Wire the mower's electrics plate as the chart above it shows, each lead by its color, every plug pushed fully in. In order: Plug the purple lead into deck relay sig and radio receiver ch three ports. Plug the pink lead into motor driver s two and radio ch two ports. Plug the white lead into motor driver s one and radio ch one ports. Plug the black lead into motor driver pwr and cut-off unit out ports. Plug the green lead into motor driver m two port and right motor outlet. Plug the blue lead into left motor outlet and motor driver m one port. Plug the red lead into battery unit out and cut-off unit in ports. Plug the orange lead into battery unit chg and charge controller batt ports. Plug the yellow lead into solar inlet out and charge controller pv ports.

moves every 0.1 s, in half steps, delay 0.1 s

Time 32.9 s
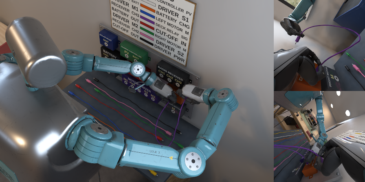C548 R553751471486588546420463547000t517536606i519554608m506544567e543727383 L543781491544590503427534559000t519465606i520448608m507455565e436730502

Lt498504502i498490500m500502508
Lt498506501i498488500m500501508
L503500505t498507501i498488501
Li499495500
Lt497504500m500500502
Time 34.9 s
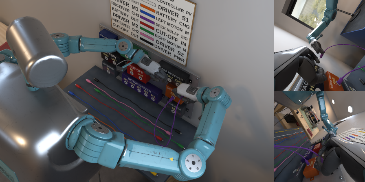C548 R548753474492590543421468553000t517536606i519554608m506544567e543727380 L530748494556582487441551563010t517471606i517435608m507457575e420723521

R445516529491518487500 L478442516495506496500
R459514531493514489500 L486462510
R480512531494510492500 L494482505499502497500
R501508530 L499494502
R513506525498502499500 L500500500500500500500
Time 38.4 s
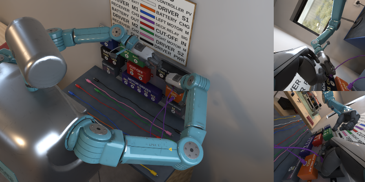C548 R544758490510594534430483569000t518536606i519553608m506544564e543728392 L525735497559579482446555564010t517471606i517435608m507457575e416720525

R519500514
R515500513
R510500509
R508500507
R506500506
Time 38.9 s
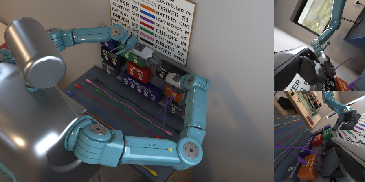C548 R544758490510593534430483569000t519536606i520553607m506544564e543728392 L525735496559578482446555564010t517471606i517435608m507457575e416720525

hold
R506500506
hold
hold
L493508517503498503500
Rt499501499i499502499m500499503 L480516531508494507500
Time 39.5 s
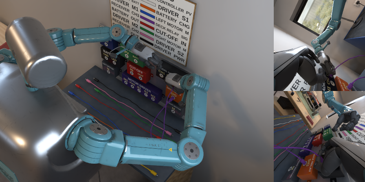C548 R544758490511593534430482569000t518536606i519553608m506544564e543728391 L525735497559579482446555564010t517471606i517435608m507457575e416720525

R506498506t499496500i498508500m500500506 L461530551516490509500e456480528
R505494504t499493501i498511500m500501507 L447546563521486513500e439476534
R501482498t499492502i498511501m500500506 L438560566521482513500e434482532
R493474489500502500500t500495501i499510501m500499504 L435570560519478512500e431486527
R487476467499508502500t500499499i500503500m500499503 L435576549515476511500e433488521
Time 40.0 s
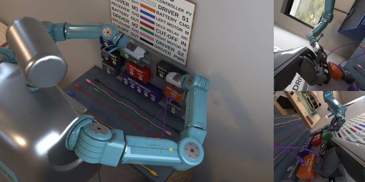C548 R544756490511593534430482570008t517531607i518563607m506545571e543727391 L514745510553585499435541564010t517471606i517435608m507457575e403716532

R492486443499518504500i500499500 L435576541514476509500
R503512421498532506500 L436576537510474507500
R513534410497546510500e492476384 L437576535508472507500
R516548415496552511500 L437576533506470506500
R515556425495552511500 L439574534505468506500
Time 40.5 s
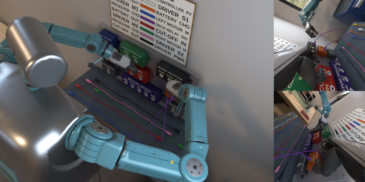C548 R544757474515594530449481584010t517529606i518565607m507543574e543723370 L496765522543588521418528551010t517471606i517435608m507457575e386715535

R511560443491554508500 L438572537503464503500
R511562459490554505500 L435572541501460503500
R509564478490554505500 L432570544501458504500
R509566492489554503500 L433566546499456504500
R508564507488554498500 L435558549499452504500
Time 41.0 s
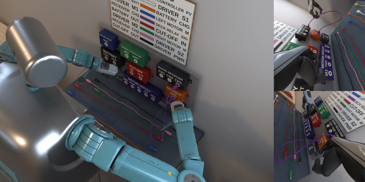C548 R548773459520597515496486599010t517529606i518564607m507543574e540721357 L477785533530589535405524521010t517471606i517435608m507457575e370733529

R508560515487552494500 L436554551498452506500
R510558522488552492500 L439546548496452507500
R513556527486550490500 L442540547496452507500
R515554528485548487500 L445532548496452507500
R515556526488544486500 L450528547495452509500
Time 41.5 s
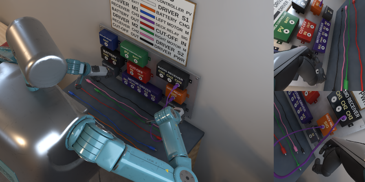C548 R550789462526596493542495591010t517529606i518564607m507543574e537739371 L459799545508591540404519477010t517471606i517435608m507457575e361743522

R511572524491532487500 L452524546495452511500e509508497
R505588525492520491500 L455522545495452511500
R493584529 L459520544495456511500
R479566533 L465522539495460511500
R465538537e477520541 L472526529495468509500
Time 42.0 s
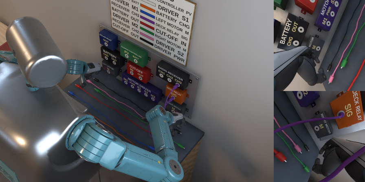C548 R552808469530593478564497577010t517529606i518564607m507543574e528753388 L445805557484593533422509438010t517471606i517435608m507457575e363746520

R457518539e481514540 L481532519498480506500
R457508539 L491534510499490502500
R461506532 L499532502
R475506521 L502522501
R489508509 L500512500
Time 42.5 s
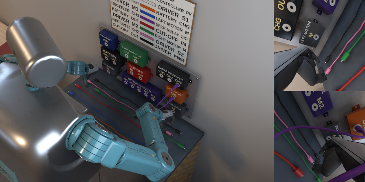C548 R542814479531593478563497577010t517529606i518564607m507543574e522757398 L441813562475593527434504425010t517471606i517435608m507457575e367750518

R497506503 L501506498
hold
R500502500
hold
hold
hold
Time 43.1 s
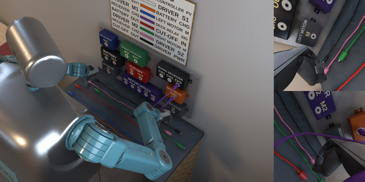C548 R540816480531593478563497577010t517529606i518564607m507543574e521758400 L441815562475593527434504425010t517471606i517435608m507457575e367750518

R500502500 L491506508
R502506501500502500500 L483512514500498500500
R503512503 L475518520499496502500
R505516504501502498500 L472522523499496502500
R505520504 L477526520
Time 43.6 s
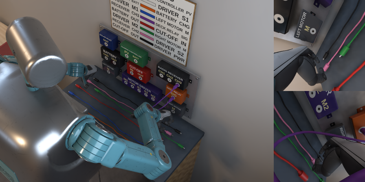C548 R541817480531593478564497577010t517529606i518564607m507543574e520758400 L437818565473593527435503424010t517471606i517435608m507457575e366750518

R505520504 L484526512500498500500
R503518503 L494522505
R501516503500502500500 L500518500
R500516500 L508510494
R500512500 L514504488
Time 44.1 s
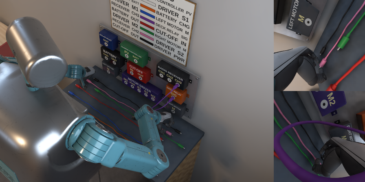C548 R542822481531593478565497576010t517529606i518564607m507543574e518759402 L434824567473593526436503423010t517471606i517435608m507457575e366752517

R500508500 L517500484
R500506500 L519500485
L519500485e515502500
R499504497 L519500485e515502500
R499504497 L514502490e511504499
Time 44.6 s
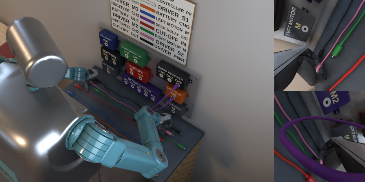C548 R542824481531593478565496576010t517529606i518564607m507543574e517760402 L439824563473593526436503423010t517471606i517435608m507457575e370753516

R499504497 L509506492e507504498
L503506497
Rt500499501 L501504498
hold
hold
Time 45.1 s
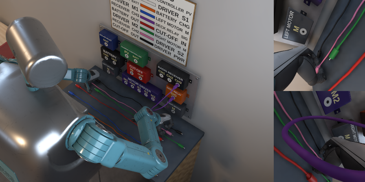C548 R541825480531593478565496576009t517530606i518564608m507543574e517760402 L441825562473593526436503423010t517471606i518435608m507457575e371754516

L500504500
hold
hold
Rt500501500i500498500 Lt501498500i500502500
Rt500504500i500495500 Lt501496500i501505500
hold
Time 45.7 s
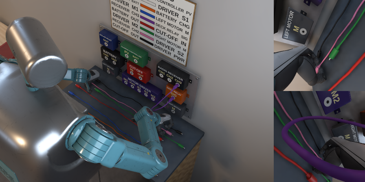C548 R541825480531593478565497576009t517530606i518564608m507543574e517760402 L441825562473593526436503423010t517471606i518436608m507457575e371754515

Rt500504500i500495500 Lt500496500i500505500
R500502500i501495500 Li500505500
Ri501495500
Rt501502500i501495500 Lt500498500i500504500
Rt500503500i500495500 Lt500498501i500504501
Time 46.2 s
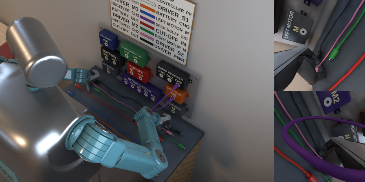C548 R541825480531593478565496576002t517534606i519557608m507543574e517760402 L441825562473593526436503423001t517466606i518442607m507457575e371754515

Rt500503500i500495500 Lt500497501i500504501
Rt500503500i500495500 Li500504500
Rt500501499i500498499 Lt501501500i500501500
Rt501503498i501496498m500500497 Lt501498498i501503498m500500498
Rt501504497i501496497 L498504499t501497498i501504498m500500497
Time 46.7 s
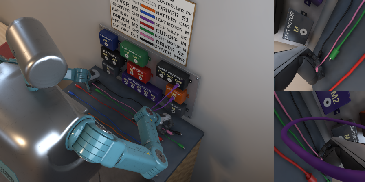C548 R541824481531593478565496576000t517536607i519553609m507543574e517760402 L441825562473593526436504423000t517464607i519446608m507457575e371754516

R499498497t501504498m500500497 L498498499
R499490497m500500497 L498492499m500500497
R500476500m500500497 L498478499t500498499i500502499m500500497
R501464503t500502499i500497499m500500497 L500464500m500500497
R502464501m500500497 L499462502m500500497
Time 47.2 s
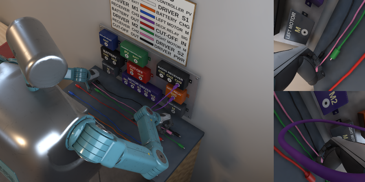C548 R541822480531593478565497576000t518536606i519553608m507544570e518760401 L441823562473593526436503423000t517464606i519447608m507457570e370753516

R500470500m500500499e514488496 L499468502
R500482500 L500482500
hold
hold
hold
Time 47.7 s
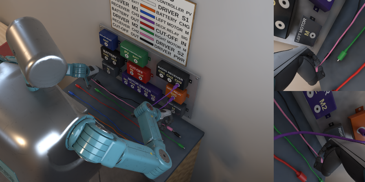C548 R541816480531593478565496576000t517536606i519553608m507544567e520758401 L441816562473593526436503423000t517464606i519447607m507457568e369751517

hold
hold
R486496485502490501500 L488496484500508500500
R466490467502480501500 L474490463501516498500
R440484437504466501500 L450484432499528496500
R417480416505454504500 L432478410499540496500
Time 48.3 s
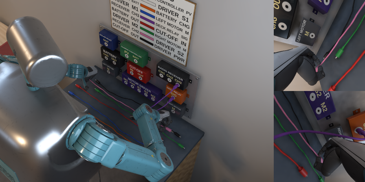C548 R538815477532593481559496580000t517536606i519553608m507544568e522758395 L438815558475593528432504427000t517464606i519447607m507457568e364750517

R406478404505446504500e529466379 L423474397499548496500e385434494
R405478400503444503500e527450385 L427474391497550497500e397424493
R422486394498448506500t501503499e525438393 L454474398496548501500
R444496389493454510500t501504499i501496498m500500499 L490472409494546505500t501497499m500499500
R479504387483458514500m500501498 L540470424494544513500i501503499m500499499
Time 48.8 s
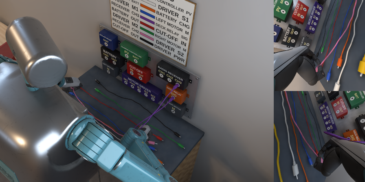C548 R516810452534594500517494598000t518536606i519553608m507544568e529748365 L422809532491594534408505461000t517464606i519447607m507457568e338735515

R510502392478462516500t500504498 L578468443495542517500t501496499m500499498
R537486415478464518500m500501498 L596472461493538517500
R551466438481466519500 L594478473493534515500t500497499
R553448464486468517500 L591482484493530510500i500502499m500500501
R556438488493472515500 L587488489494528506500
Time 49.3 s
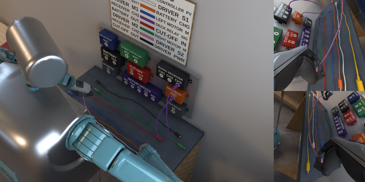C548 R519807427521597493481511598000t518536606i519553608m507545565e536721348 L441801518491594532400492496000t518464607i520447608m507456566e352740521

R558436503496474513500 L585490495492526504500e583502522
R559428518500474513500 L593494497493528502500m500501501e588496519
R562412536505470512500 L609496500492532500500
R561404554509466511500 L618500497489534495500
R555408567514466510500 L621504496489534488500
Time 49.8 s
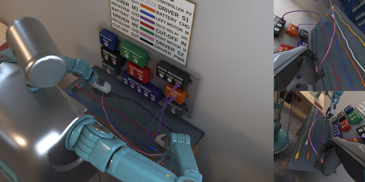C548 R534788430512599495456510589000t518536606i519553608m507545565e537710346 L466799517495596528404489524000t518464607i519446608m507456567e376741526

R550414576516468509500 L613510487491534481500i500503499
R543422584519468506500e529518570 L605516472494534473500i500503498
R532432594525466501500 L589522463494530471500t500496498i500504498m500499499
R522442605530464499500 L573522462497524470500i501504498m500499498
R511458606530466497500t500503499i500497498 L554520475499518477500
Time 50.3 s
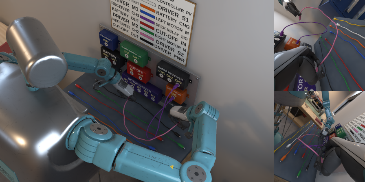C548 R546765452504599514430493571000t518536606i519553608m507545565e543714362 L497802512520596518415507552000t517464606i519447608m507456567e398743522

R503474599529468494500m500499501 L536514499500510485500t501496498
R498486575523476494500i501496498 L524508512t500497499i500503499
R496494541513488498500t501504498 L513504512m500500501
R498500514507496498500m500500499 L508500509
Rt500503499i500497498 Lm499501502
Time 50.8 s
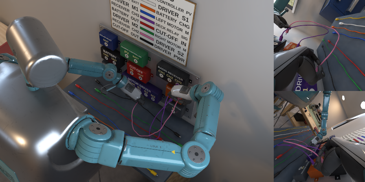C548 R547758475500593536415481549000t517536606i519553608m507544566e546720382 L507805510532593516421517559000t517464607i519447608m507456566e405746517

R500500500m500500501 L501500503
hold
Rm500500503
hold
hold
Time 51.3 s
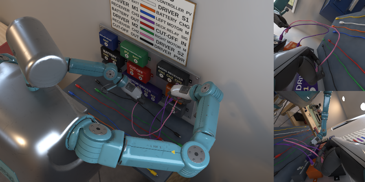C548 R547758475501593537415481548000t517536607i519553608m507544566e546721382 L508805511532593516421517559000t517464607i519447608m506457567e406745517

hold
hold
hold
hold
R486494510499500497500
R469488526
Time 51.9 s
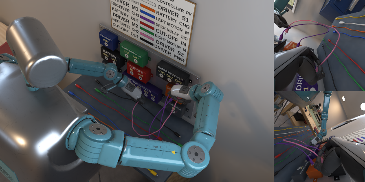C548 R547758475501593537415481548000t517536607i519553608m507544568e546721382 L508805511532593516421517559000t517464607i519447608m506457567e406745517

R448482545497502495500e502490526
R434482559497504495500e503488539
R430492564502504501500
R434508563507502511500
R440520557509500518500
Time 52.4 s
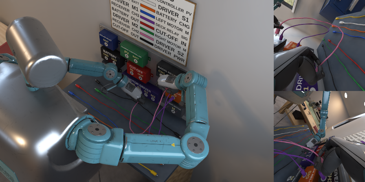C548 R533755487504593536415484550000t517536607i519553608m507544568e546719390 L507805511532593516421517559000t517464607i519447608m506457567e406745517

R449526549511498520500
R465520533509498513500
R483510516504500508500
R494502505503500503500
hold
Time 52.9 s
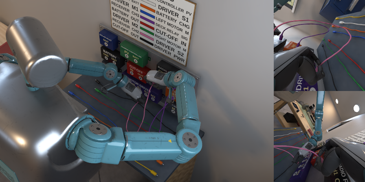C548 R521760498492590542418470548000t517536607i519553608m507544568e542727398 L508805511532593516421517559000t517464607i519447609m506457567e406745517

hold
hold
L503500503
L506498506497502501500
L508498507
L510498509
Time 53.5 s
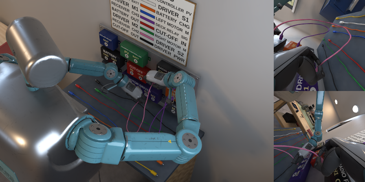C548 R521760498491590543418469548000t517536607i519553608m507544568e542727398 L508805512532593515422517560000t517464607i519447609m506457567e407745517

L507500511
L507500511
L508500509
L506498508
L504498508
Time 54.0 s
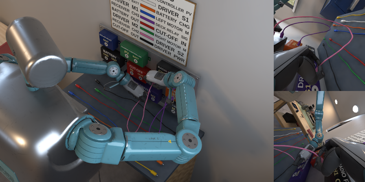C548 R521760498491590543418469548000t517536607i519553608m507544568e542727398 L510805514532594514422517560000t517464607i519447608m506457567e409745515

hold
Li501503498
Lt500496498i501504498
Lm500499499
Lt500495498m500499498
L504500508
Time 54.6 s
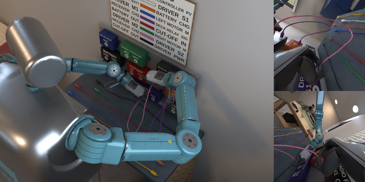C548 R521760498491590543418469548000t517536607i519553608m507544568e542727398 L510805514532594515422517560000t518464607i519447608m506456567e410745515

L505502510503498499500
L507502513505498497500m500500499
L508502515506498495500
L510502516504500495500
L511500520
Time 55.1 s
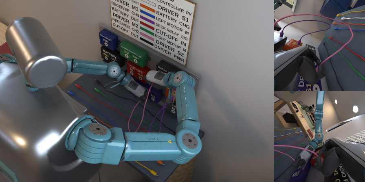C548 R521760498491590543418469548000t517536607i519553608m507544568e542727398 L511806515534593517422517560000t519464606i519447608m506456565e410745515

L512498523503498499500
L513496527
L514496529
L513496527
L510496522
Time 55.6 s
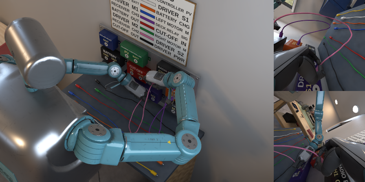C548 R520759497491590543418469548000t517536607i519553608m507544568e542727398 L512806515534593517422517561000t519464606i520447608m506456565e411745514

L507496519
L507496517
L506496514
hold
hold
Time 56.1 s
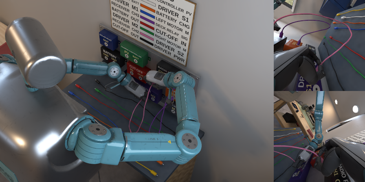C548 R521759498491590543418469548000t517536607i519553608m507544568e542727398 L512806515534592518422517560000t519464606i520447608m506456565e411745514

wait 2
L509498519500500500500
L510496522498502499500
L513496525500502500500
L514496529500500500500
L514496529
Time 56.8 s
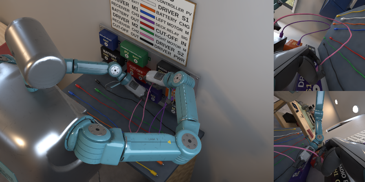C548 R520759497491590543418469548000t517536607i519553608m507544568e542727398 L512806515534593516423518562000t520464606i520447608m506456565e412745513

hold
L510496522
L507496517
L508496515
L507496513
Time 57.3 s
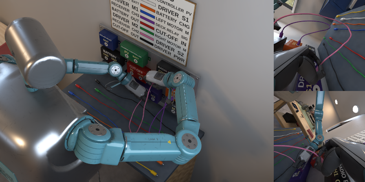C548 R520759498491590543418469548000t517536607i519553608m507544568e542727398 L512806515534593515423518562000t520464606i520447608m506456565e412745513

hold
hold
L507498517500502500500
L507496519500504500500
L509496524500504500500
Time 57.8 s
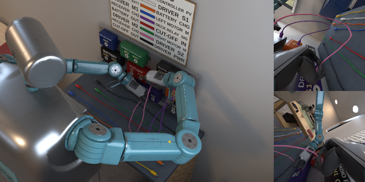C548 R520759498491590543418469548000t517536607i519553608m507544568e542727398 L512806515534593515424518562000t520464606i520447608m506456565e412745514

L511496526
L511496531
L513496531
L511496526
L509498518
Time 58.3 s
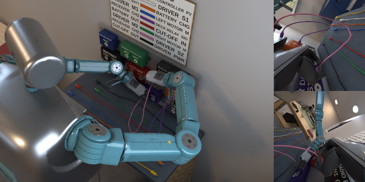C548 R520759497491590543418469548000t517536607i519553608m507544568e542727398 L512805516534593513426518564000t520464606i520447607m506456565e414745513

L507498511
L506498506
L505498504
hold
hold
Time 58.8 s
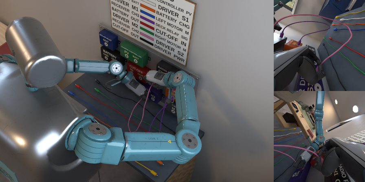C548 R521760498491590543418469548000t517536607i519553608m507544568e542727398 L512805516534593514425518564000t519464606i519447608m506456565e413745513

R501500490497502497500 L505500504500500500500
R503502478494504492500 Lt499498499i500500499m500500502
R505502464488506484500 L505496504t499503501i499493500
R505502456484510478500e515462465 L504492501t498507501i498489500m500501507
R509498459479516473500 L499482496t498507501i498488500m500500504e491488516
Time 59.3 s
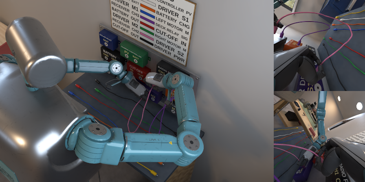C548 R521760493499592539417477551000t517536607i519553608m507544568e544725394 L512805516534593514425518564000t519465607i519446607m506456566e413745513

R511494470477520472500 L490472491t498506501
R514490488482518476500 L478456489498500499500t498504499i500497500m500500502
R515490500486512483500t501504498i501496498m500500499 L471438491497500497500t499501499m500500502
R516492509491508489500 L468422503495500494500t500499499i500501500m500500502
R517496514494506492500t501503499i501497499 L466410515492500491500m500500503
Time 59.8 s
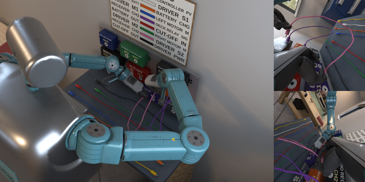C548 R526758486524595522424504565000t517536607i519553608m507544568e546715393 L509795514535593514425519564012t517472607i518435608m506456572e406741520

R516498515i500497498 L466404523490500491500m500500502
R514502515m500500501 L467402525490502491500e453464531
R512502514500500500500 L467402525490502491500
R509502511 L468402523490500491500
R506500508 L470414522492500491500
